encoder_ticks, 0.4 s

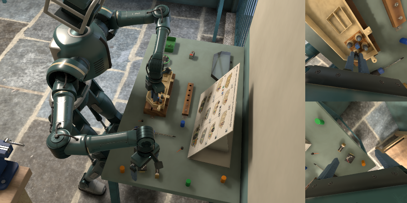R joints 84 75 -76 92 -91 99 -134, 438 -453 144, 0 1 -100, -49 -87 -1, 110. L joints 101 12 -107 103 -82 74 -52, 384 -12 79, -1 0 -100, 65 -76 0, 13. Torso joints 378. Base. Camera 579 -1102 1256, -12 66 -74, 98 21 3
3006,2900,1184,3098,1016,3170,527,110,3202,2189,833,3215,1120,2886,1454,13,378,0,0,2048

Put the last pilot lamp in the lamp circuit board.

3006,2900,1184,3098,1016,3170,527,110,3195,2187,828,3210,1113,2882,1452,0,378,0,0,2048
